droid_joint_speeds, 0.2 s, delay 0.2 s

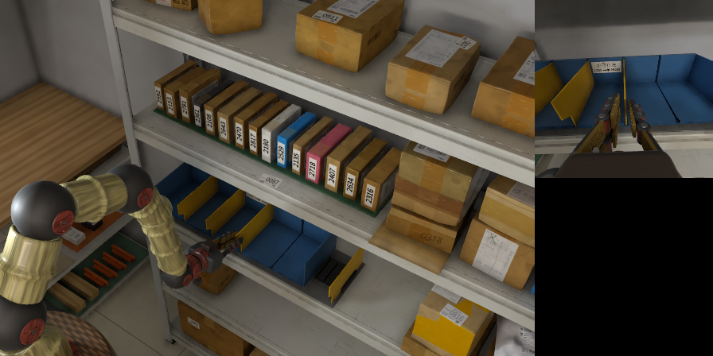R joints -2 37 68 65 1 -61 0, 741 20 90, 94 1 -35, 1 -100 0, 15. Torso joints 395. Base. Camera -233 -797 1483, 61 43 -67, 58 -81 0

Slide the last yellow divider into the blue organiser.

[0.45, -0.09, 0.10, 0.13, -0.46, -0.14, 0.04, 0.89, 0.000, 0.000, 0.000, 0.00]
